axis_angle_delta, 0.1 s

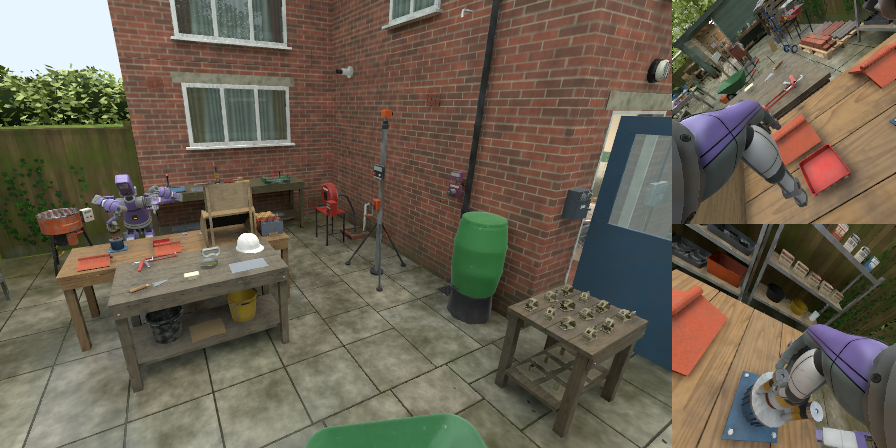R 563 -115 975, -1 0 -100, -20 -98 0, 18, tips 16 29 124, 24 62 125, 6 63 125, -10 40 61. L 499 253 1097, 0 0 -100, -100 0 0, 72, tips 15 12 123, 15 -106 124, 6 -44 74, -10 -40 66. Base. Camera 4046 599 2097, -86 39 -34, 41 91 1

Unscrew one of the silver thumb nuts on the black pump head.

right position: 0.0 0.0 0.1; rotation: 0.00 0.00 1.00 28.0; gripper: 0.3; thumb: 0.1 1.5 -0.5; index: -0.2 -0.9 -0.2; middle: 0.0 -0.7 -0.3; ring: 0.0 0.1 -0.3
left position: 0.0 0.0 0.0; thumb: 0.0 0.0 0.0; index: 0.0 0.0 0.0; middle: 0.0 0.0 0.0; ring: 0.0 0.0 0.0
